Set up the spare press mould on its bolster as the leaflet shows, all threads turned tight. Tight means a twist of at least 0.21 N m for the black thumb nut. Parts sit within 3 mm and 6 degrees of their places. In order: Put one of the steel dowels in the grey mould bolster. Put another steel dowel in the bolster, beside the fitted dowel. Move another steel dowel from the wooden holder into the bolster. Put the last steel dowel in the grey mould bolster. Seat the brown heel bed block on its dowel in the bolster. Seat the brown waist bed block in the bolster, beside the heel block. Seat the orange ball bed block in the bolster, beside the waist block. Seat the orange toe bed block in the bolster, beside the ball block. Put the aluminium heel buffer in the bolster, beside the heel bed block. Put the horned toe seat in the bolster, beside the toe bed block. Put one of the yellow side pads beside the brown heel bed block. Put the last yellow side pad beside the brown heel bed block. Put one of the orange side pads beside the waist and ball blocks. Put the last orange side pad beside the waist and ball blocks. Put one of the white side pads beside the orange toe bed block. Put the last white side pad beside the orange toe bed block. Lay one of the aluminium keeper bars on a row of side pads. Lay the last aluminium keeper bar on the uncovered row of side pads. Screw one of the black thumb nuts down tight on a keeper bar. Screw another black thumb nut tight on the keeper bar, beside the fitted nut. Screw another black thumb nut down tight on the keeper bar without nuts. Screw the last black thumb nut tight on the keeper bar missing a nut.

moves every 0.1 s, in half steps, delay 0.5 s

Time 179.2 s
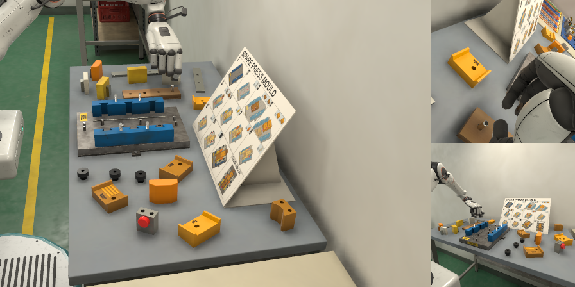C531 R471670637500600494541494409009t524545654i525589657m509561605r486557594l470556584e385587592

R498500496
R500512494
R500524494
R500530494
R498526496
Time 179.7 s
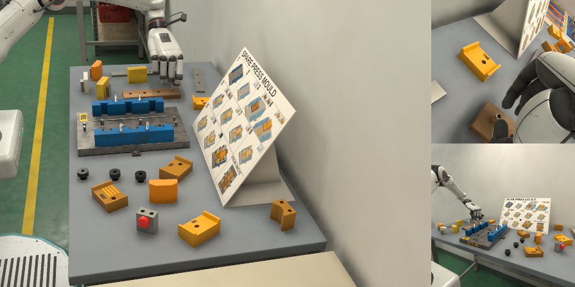C531 R471675639501600495541495409009t524545654i525589657m509561605r486557594l470556584e386589594

R498512498
hold
hold
R498498498
Ri500497500
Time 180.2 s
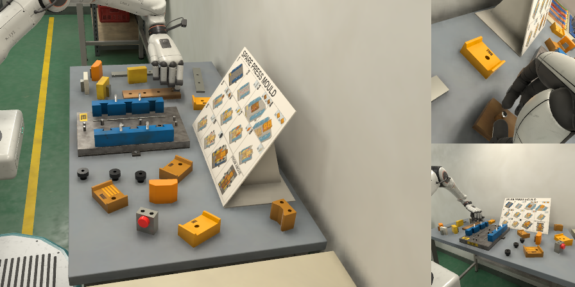C531 R472680638501600495541495409009t524545654i525589657m509561605r486557594l470556584e386590594

Rt500502500i501495500
Rt500503500i501495500
Rt500504500i501495500
Ri500495500
Rt500503500i500495500
Rt500503500i501495500
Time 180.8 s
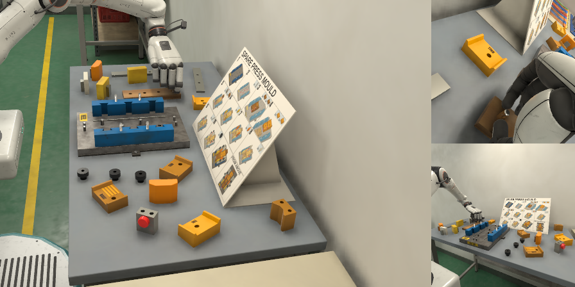C531 R472681638501600495541495409008t525545654i525588657m509561605r486557594l470556584e386591595

Rt500504500i501495500
Rt500500499i500499499
Rt500503498i500497497m500500498r500500498l500500498
Rt501506497i501494496m500499495r500500496l500500496
Rr500500496l501501496
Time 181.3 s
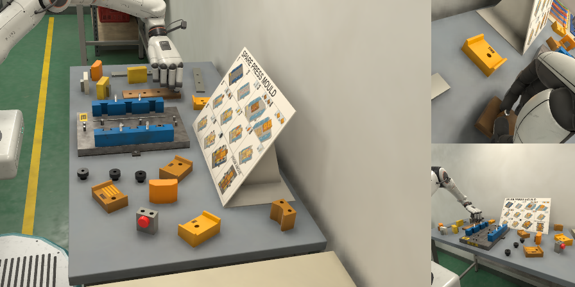C531 R472681638501600495541495409000t525550655i526581657m509561605r486557594l470556584e386591595

R500494498t501507497i501493497m500500495r500500496l501501496
R500476498m500500495r500500496l501501497
R498452496m500500496r500501496l500501497
R497424484500502500500m500500496r500501496l500501497
R496410462500506500500m500500496r499501496l500501497
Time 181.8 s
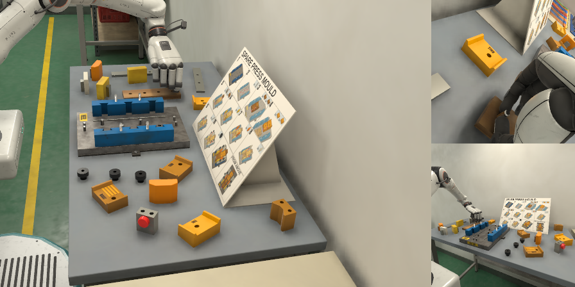C531 R472681638501600495541495409000t524551654i526578656m509561603r486557591l470556582e386591595

R495426426500512500500m500500496r499501496l500501497
R491456393498520500500m500501497l500501497
R490480375498524500500m500502498r500502498l500501498
R490492373498524500500
R490498369496524502500m500502498r500502498
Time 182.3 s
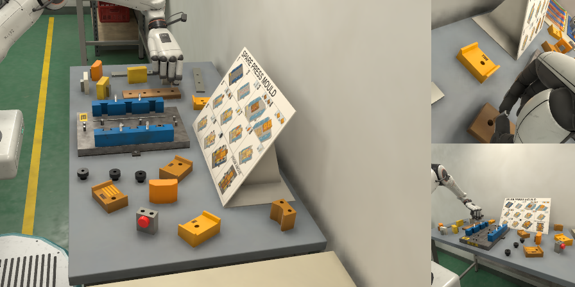C531 R471669636502600495540495409000t524552654i526577656m509561595r486558584l470558576e384584591

R488500371496526502500
R490502371496526502500
R490508375494524502500
R491534393496520502500
R491558419496514500500
